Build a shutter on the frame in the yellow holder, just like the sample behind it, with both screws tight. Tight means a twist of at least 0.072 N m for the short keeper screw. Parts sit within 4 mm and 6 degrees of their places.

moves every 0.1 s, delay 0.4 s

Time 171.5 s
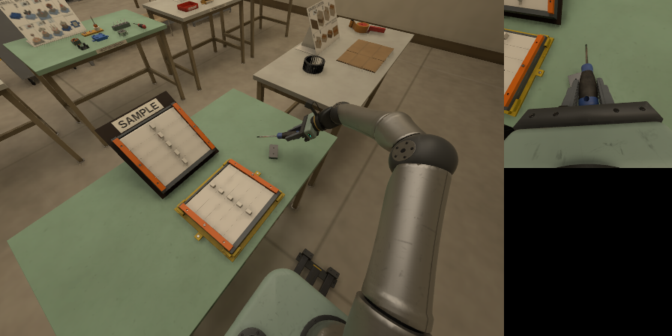C554 R538651404433571520529500596033e579573309

R492489489500485491500
R492489489500485491500
R492489489501485491500
R492490489502485491500
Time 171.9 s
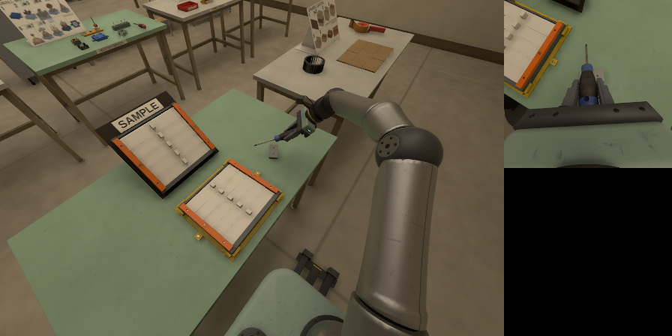C554 R534646398442582502504500600033e569569311

R493490489502485491500
R493490490502485491500
R492490490503485491500
R492490490504486491500
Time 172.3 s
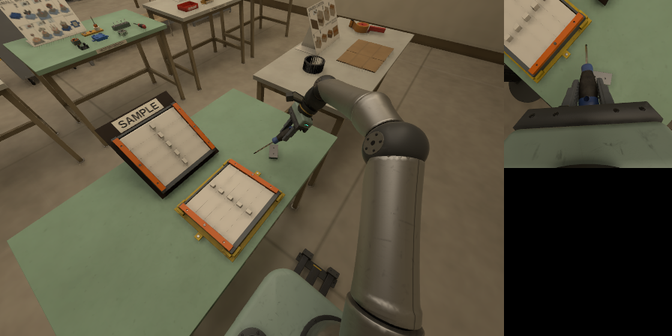C554 R530641393453588492483500599033e564567310

R492490490504486492500
R491491490505485492500
R492492491505486493500
R495494495503492496500
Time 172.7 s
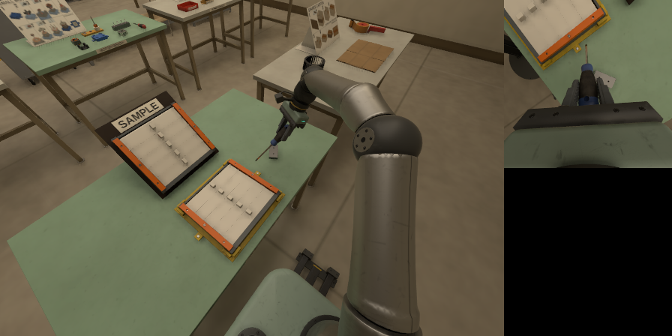C554 R527637388471595487458500591033e555560308

R499498499
R500501500499500500500
hold
hold
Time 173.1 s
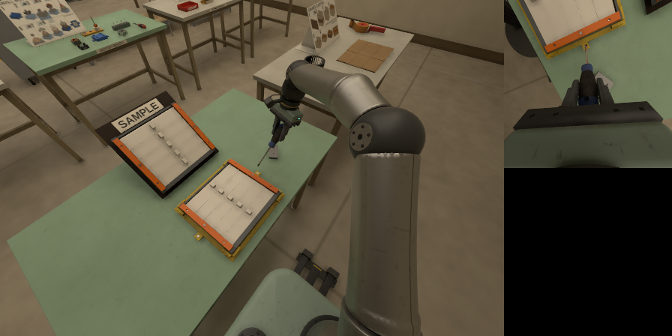C554 R523633384484598489440499580033e551554304

R496496496503493497500
R492492492506487494500
R490490490507485493500
R491492490506485493500
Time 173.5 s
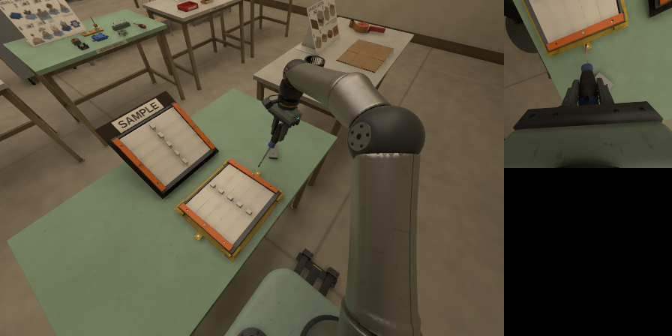C554 R523633384485598489440500580033e550554304

R490493490507486494500e495484486
R489492491508486494500
R490492491508485495500
R489493491508485495500
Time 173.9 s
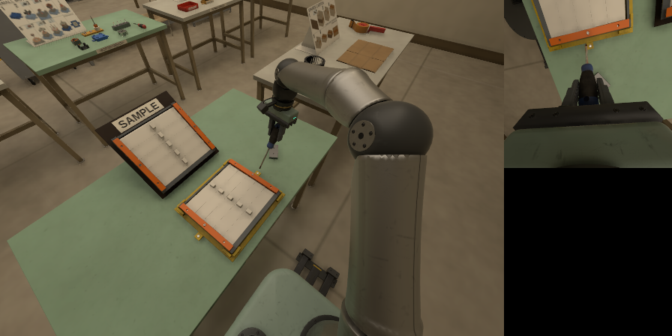C554 R520630381495600495425499567033e546547299

R489492491508485496500
R488492491508485497500
R488492491508486497500
R488492491509486497500
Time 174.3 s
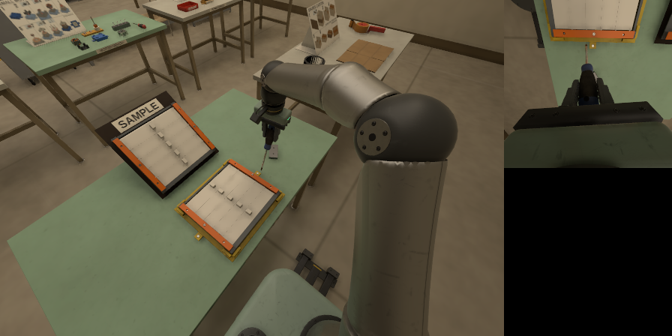C554 R515627377504600507412500548033e544540291

R487493491509485498500
R486494490509486498500
R484497488509488499500
R483500486508489500500
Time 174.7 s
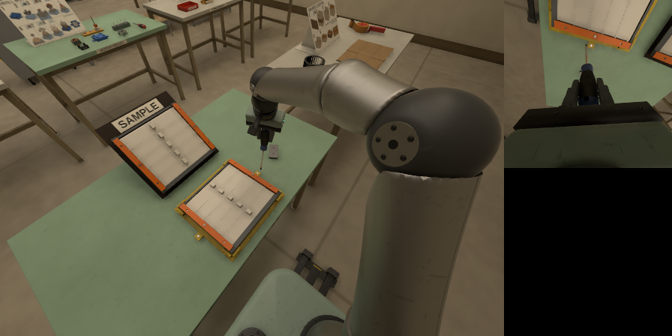C554 R510623373506597522404500527033e543533282

R487506489505494500500
R493512494
R497509498500500500500
hold
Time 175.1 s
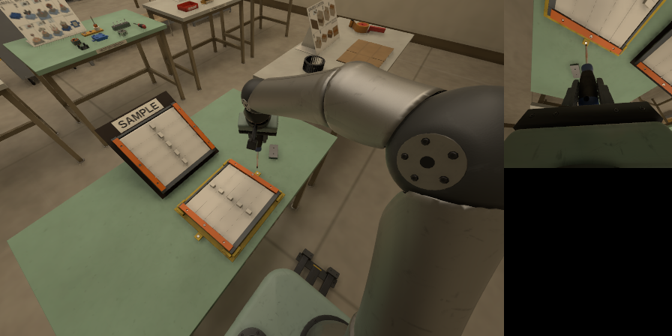C554 R503622368502593536400500506033e542528274

hold
hold
hold
hold
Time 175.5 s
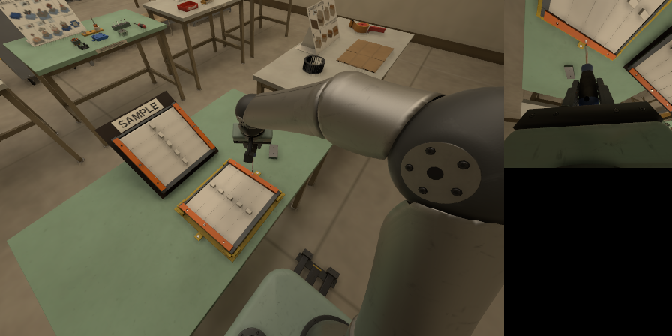C554 R500625365501592539400500503033e540528274

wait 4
R500504500
R500508500501499499500
R500510500
R500509500
R500509500
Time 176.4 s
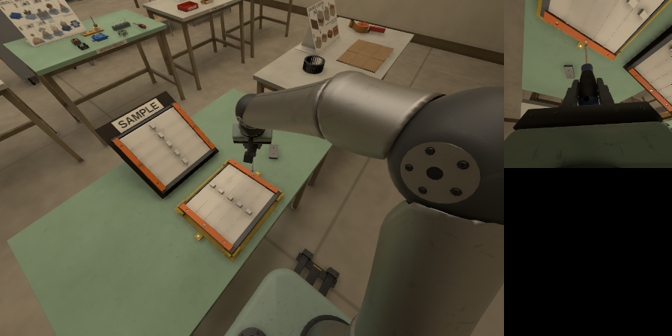C554 R500625365501592539400500503033e540528274

R500509499500501500500
R500505500500507500500
R501505500500514500500
R501505501499518500500
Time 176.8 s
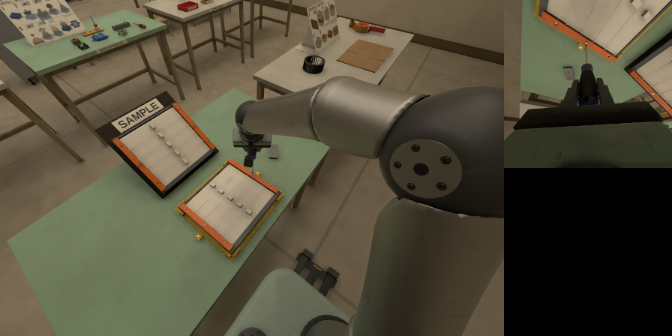C554 R500629365501592540400500502033e540529275

R501505500500518500500
R501505500500517500500
R501504500500517500500
R501504500499518500500
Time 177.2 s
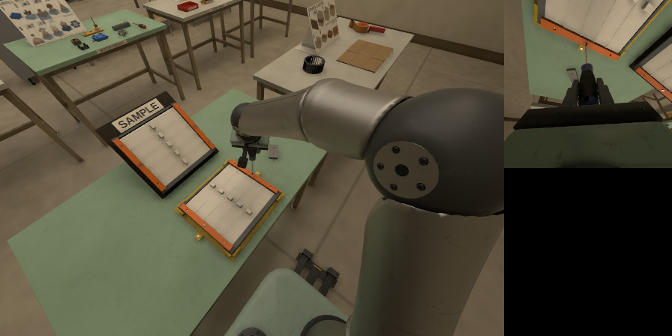C554 R500630365508592539402500520033e535530276

R501504500499518501500
R501504500500518501500
R501504500500519500500
R500504500500519500500
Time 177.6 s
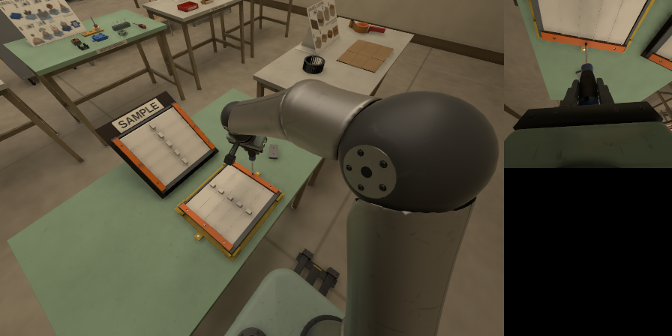C554 R500630365519592536411501545033e530531277

R501504499500519501500
R501504499500519501500
R501504500500519500500
R501504500500519500500
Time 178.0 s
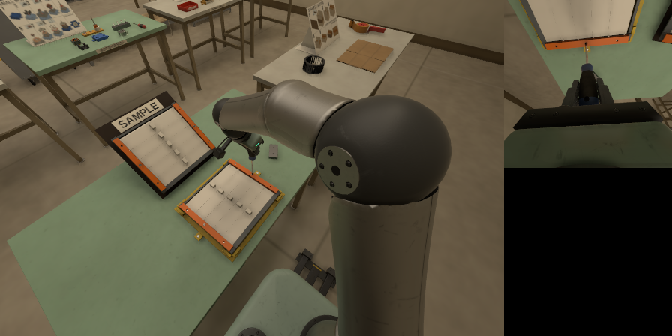C554 R500630365527591530426501567033e526534280

R501504499500519501500
R501504499500519501500
R500504499500518500500
R500504500500512500500
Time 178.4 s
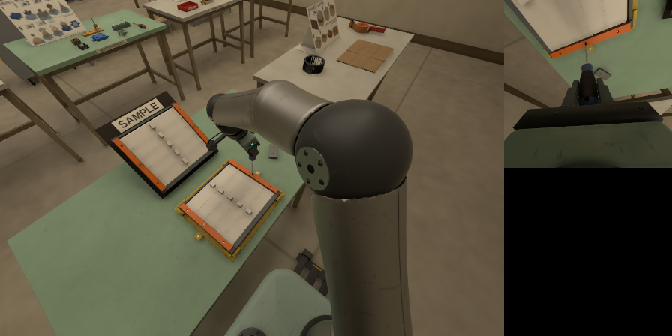C554 R501630365534591523443500582033e523536282

hold
hold
R500503500500496501500
R500501500500490501500
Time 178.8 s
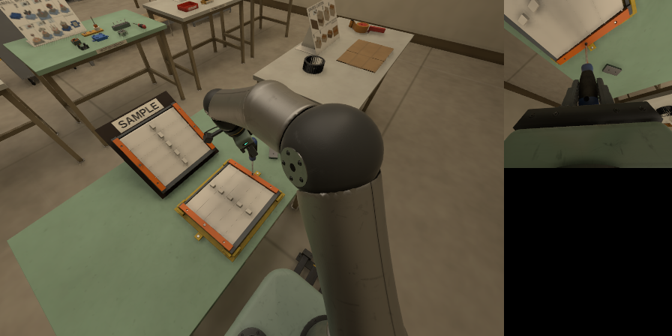C554 R501630365538591514465500594033e520540285

R500498500500492501500
R500494500
R500489500
R500487500
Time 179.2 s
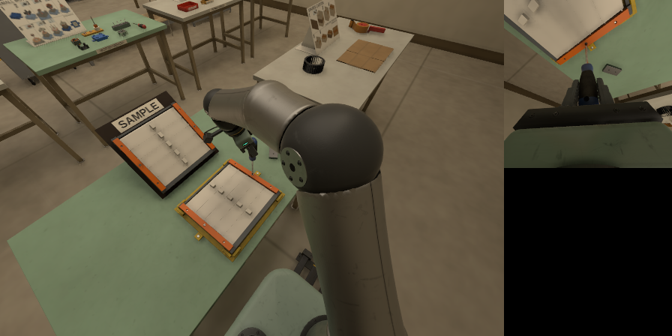C554 R501630365537592517459500591033e521539284

R500490500
R500494500
hold
hold
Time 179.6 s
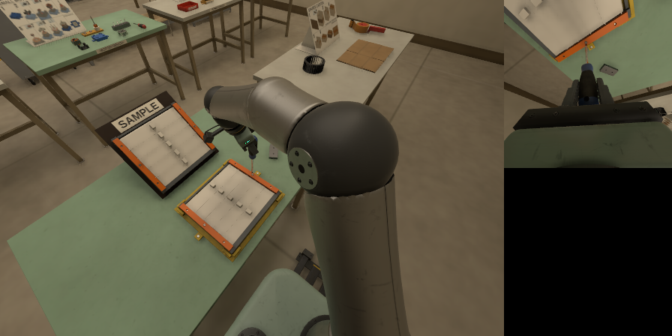C554 R501626365536592517457500590033e522537283

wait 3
R491499489500496500500
R481498476500492500500e501490486
R473498466500488499500
R470498462499485500500
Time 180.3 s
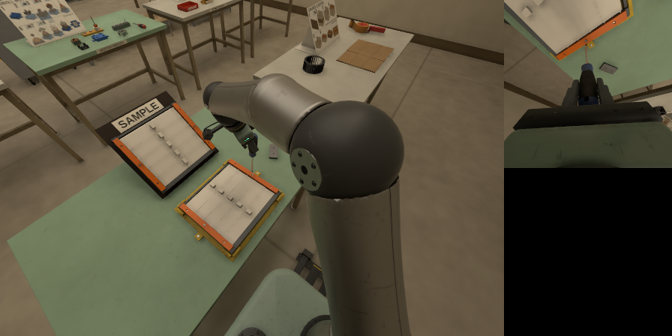C554 R501625365536592517457500590033e522537282

R467498459499483500500
R467498458500482500500
R467498459500482500500
R467498458499482500500
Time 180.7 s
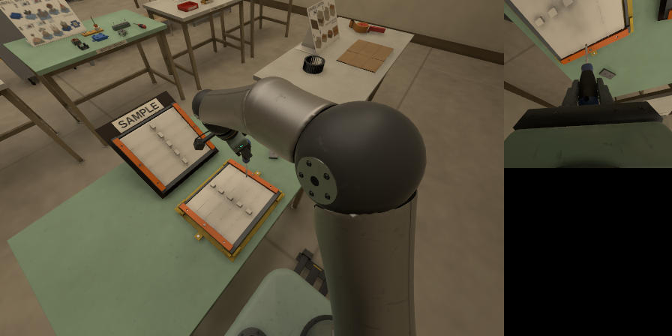C554 R492624353533592522444500583033e522531273

R467498458499482500500
R468498460500482500500
R471498463500483500500
R474500467499486500500
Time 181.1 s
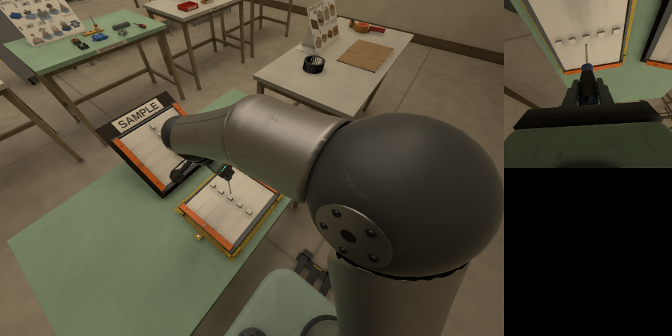C554 R479623337527592530426500567033e522527265

R481505477499491500500
R489509487500496500500
R495507494
hold
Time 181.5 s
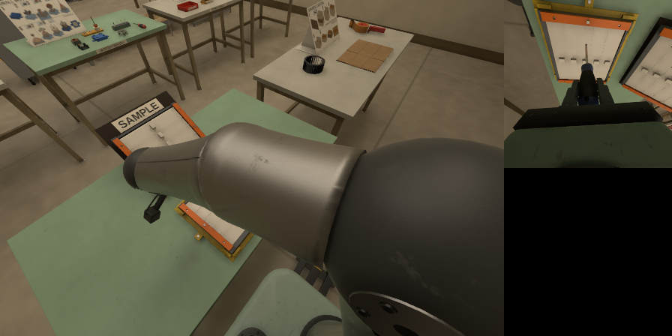C554 R463623317517592536409501541033e521524256

hold
hold
hold
hold
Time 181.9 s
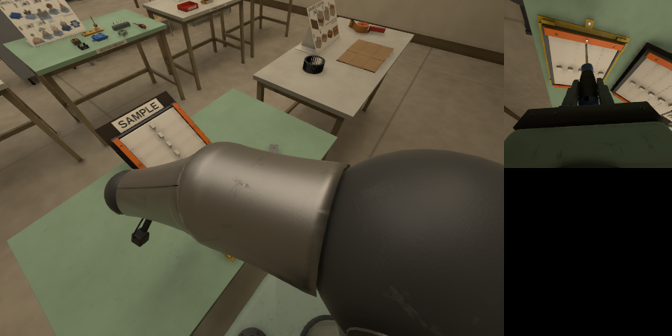C554 R459625312515592537407501536033e519524256

hold
R500503500
R499507500500500501500
R499509501
R500509500
R500508500
R500507500500501500500
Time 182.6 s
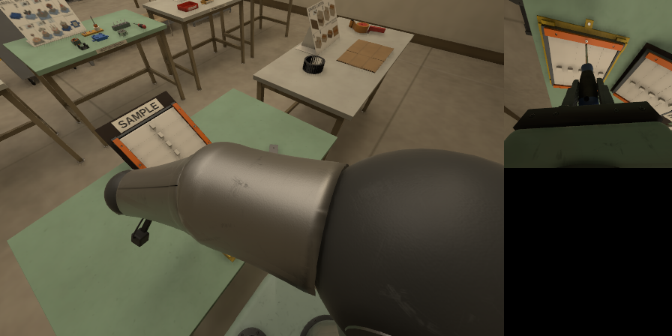C554 R459626312515592537407501536033e519525257

R500505500500508500500
R500504499500515500500
R500504500499517500500
R501504500499517501500
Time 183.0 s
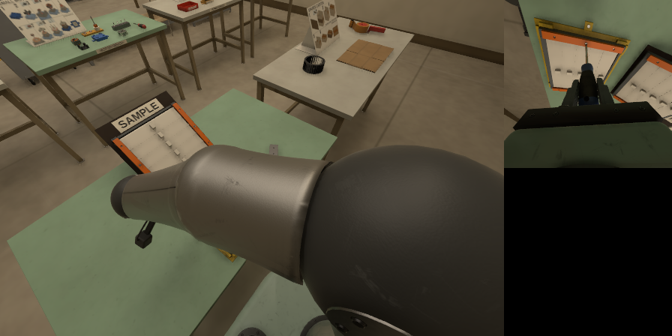C554 R459630312514592537407500536033e517526258

R501504499500518501500
R500503499500518500500
R500503500499518500500
R500503500499517501500
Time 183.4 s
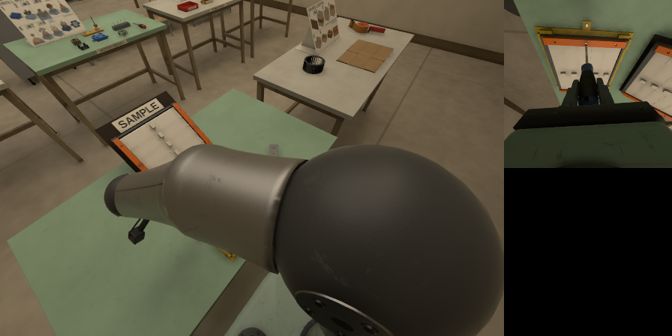C554 R459630312522592533417500555033e514528260

R501503499500518501500
R501503499500519501500
R500503499500518500500
R500503499500518500500
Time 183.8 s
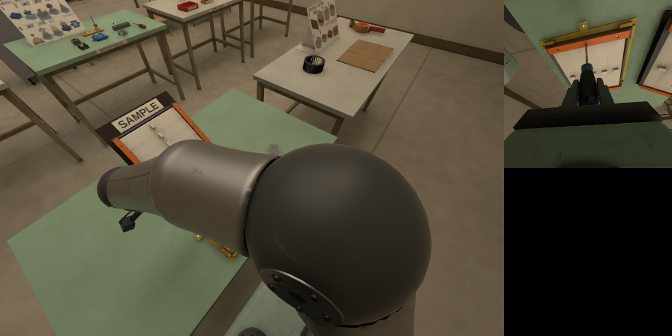C554 R459630312530592526434501575033e510530262

R500503499500519501500
R501503500499519501500
R500503499499519501500
R500503499500519500500
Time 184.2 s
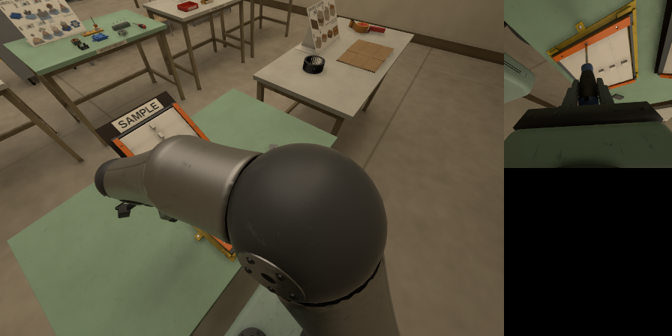C554 R459630312536591518456500590033e507533265

R500503499500519500500
R500503499500518501500
R500503499500512501500
hold
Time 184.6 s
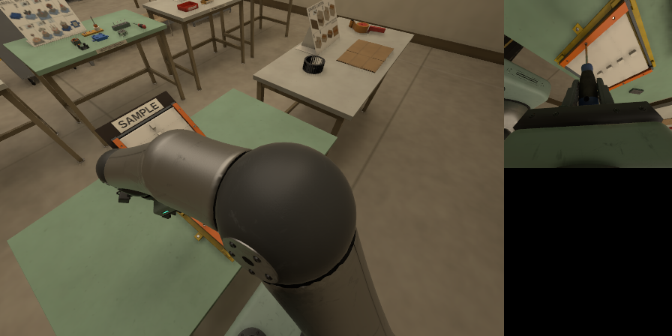C554 R459630312539592508478500598033e505534266

hold
hold
R500502500500496501500
R500500500500490501500
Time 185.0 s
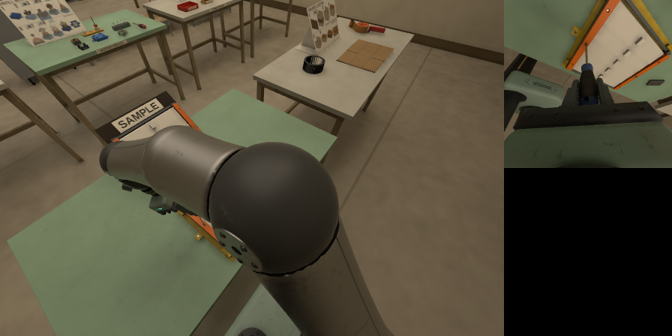C554 R459630312540592500500500600033e504536268

R500497500500492500500
R500493500
R500489500
R500487500
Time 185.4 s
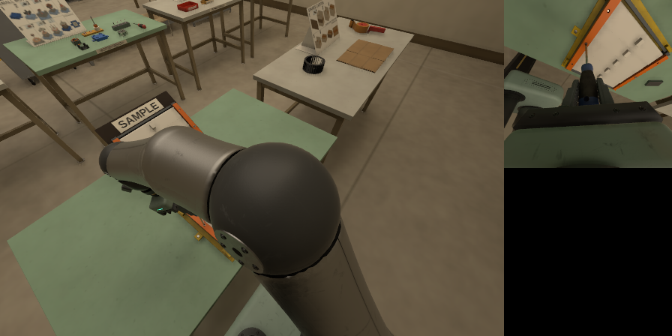C554 R459630312540592503493500600033e504535267

R500490500
R500495500
R500498500
R500499500
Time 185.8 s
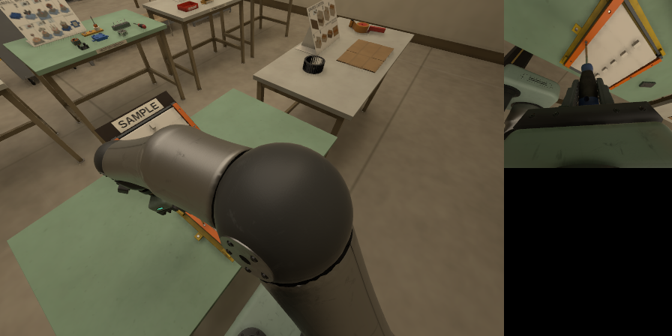C554 R459626312540592504490500600033e506534266

hold
hold
hold
R509500512500501503500
R520501524502502506500
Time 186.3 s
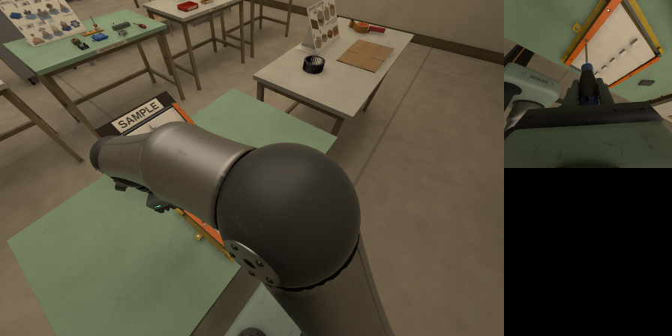C554 R459625312540592504490500600033e506534266

R529502530503504509500
R532503532504506511500
R535503534505507513500
R537504534505506513500
R537506533505506513500
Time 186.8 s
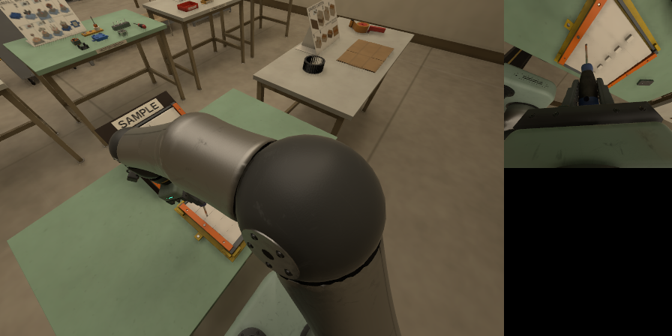C554 R465625318534594505493498600033e509532266

R536507534505507513500
R536508534505507514500
R535508534505507514500
R535510535505507514500
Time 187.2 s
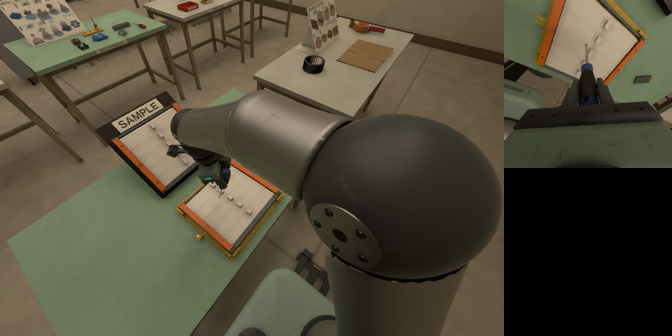C554 R483628336513599510505490599033e524527266

R535511535506507514500
R535512535506507514500
R534513535506507514500e532509521
R533515535505507514500
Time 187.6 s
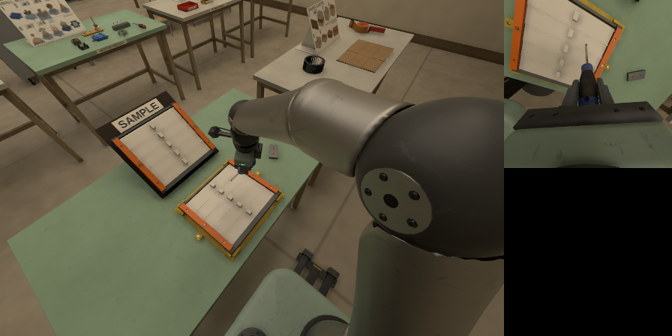C554 R499632351493598517519485597033e534527270

R532515535505507515500
R531516536506508515500
R530517536506508515500
R529517537506507516500
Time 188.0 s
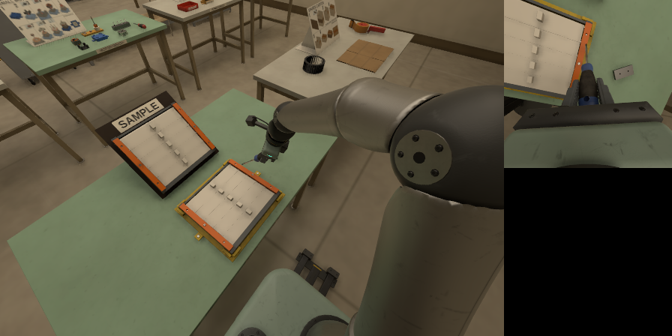C554 R513637365477594525531482593033e543530277

R528518537506507516500
R526518537506507515500
R524519537506507515500
R522519537506507515500
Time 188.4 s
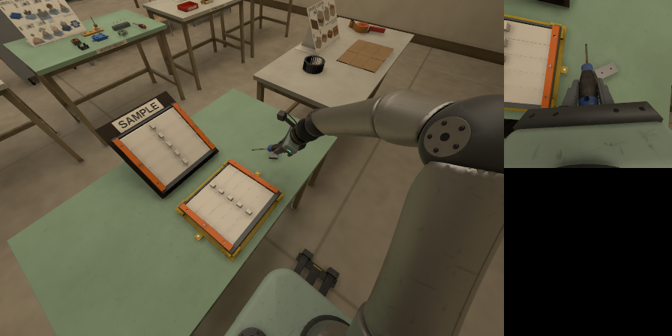C554 R526644381460584537546484587033e561539287

R521519538506508516500e543558513
R520520539506508516500e537562512
R518522538506507515500e528563512
R512526528505506513500e521560509
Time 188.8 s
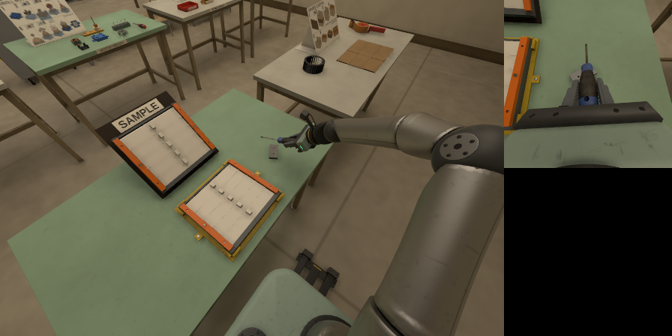C554 R540654400446568550560489579033e588562298

R506531517504505510500
R501527509503503506500
R499519503501501503500
R498511500
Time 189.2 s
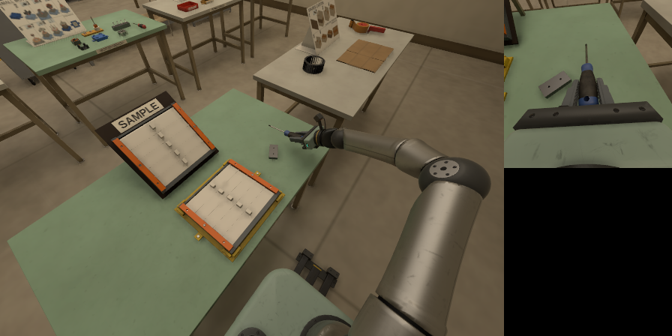C554 R548664415439551561570498571033e601588303

R498507500
R499505500
R500504499
hold
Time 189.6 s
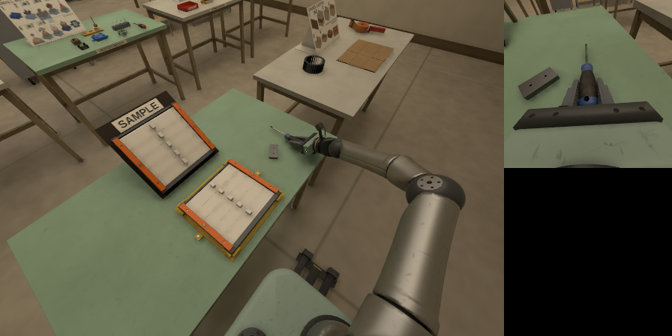C554 R549673418438546564572501569033e603600304

hold
R499503499499500500540
R499503499500500500540
R499502500500500499540
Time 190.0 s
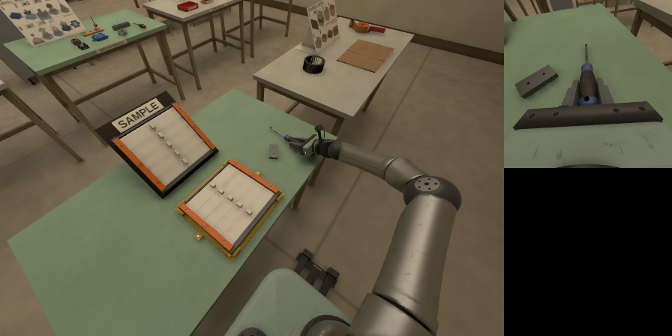C554 R549674418438545564572500569033e603602304

R500501501499500500519
hold
hold
R500499500
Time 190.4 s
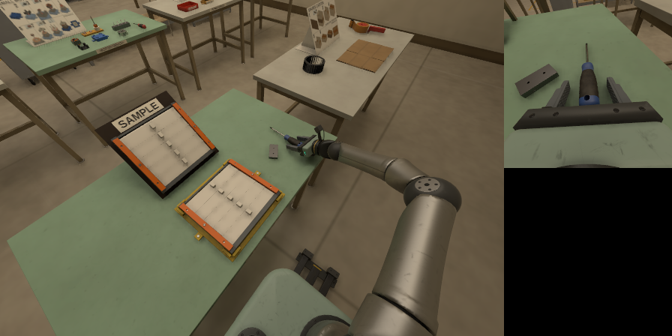C554 R549674417438545564572500569075e603602304

R502489498500500499500
R505477495
R509466491
R511462488
R513461486
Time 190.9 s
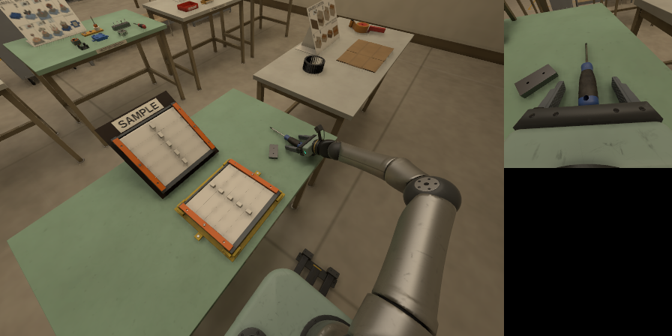C554 R549674417438546564572501569090e603600303

R512463487
R509468490
R507476492
R504488496
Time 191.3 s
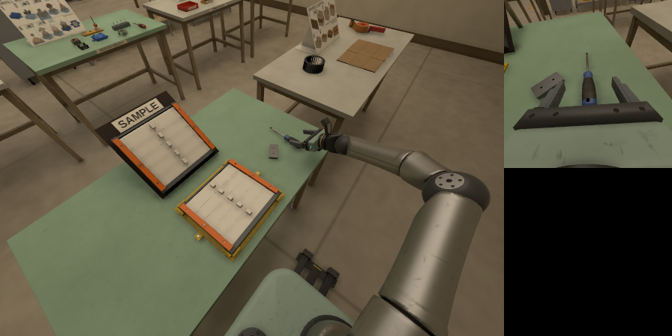C554 R552661414439546564572500569090e606589299

hold
R500500501
hold
hold
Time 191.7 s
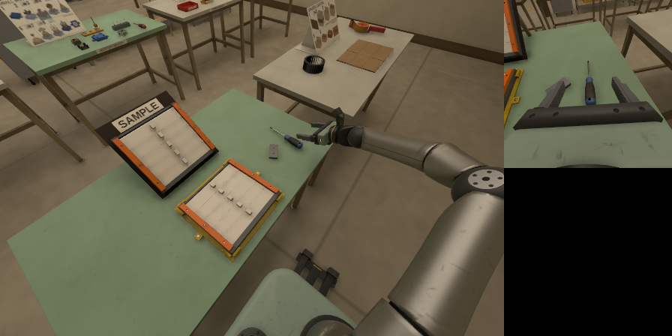C554 R557646409439546564572500569090e607576292

hold
hold
hold
hold
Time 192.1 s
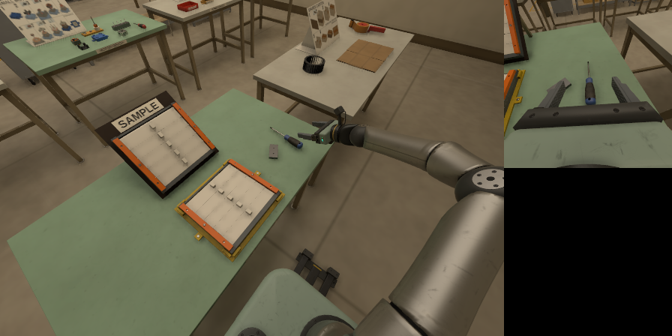C554 R557646409439546564572500569090e607576292

hold
hold
hold
hold
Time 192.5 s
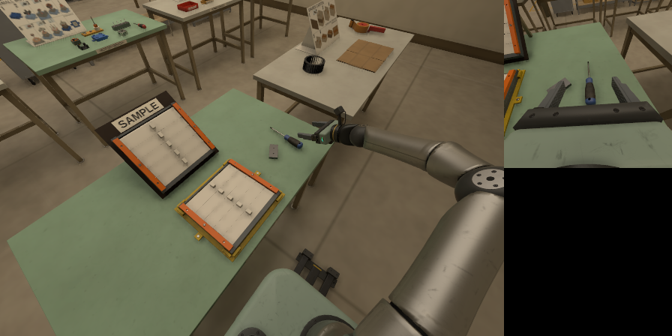C554 R557646409439546564572500569090e607576292

hold
hold
hold
hold
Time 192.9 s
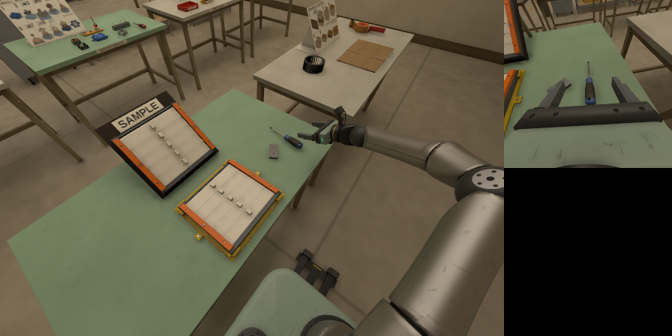C554 R557646409439546564572500569090e607576292

done
